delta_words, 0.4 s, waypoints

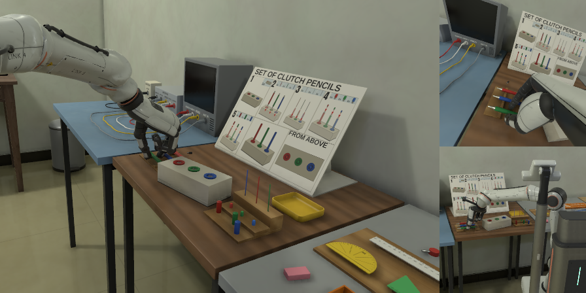R -164 355 969, -13 95 28, 92 1 40, 4, tips 21 48 177, 23 84 178, 9 62 105, -14 57 94, -31 56 85. Camera 388, 2 32 95, 100 -6 0

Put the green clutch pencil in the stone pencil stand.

R down 5 tipaway 0 open 1t500500500i500501500m500500500r500500500l500500500
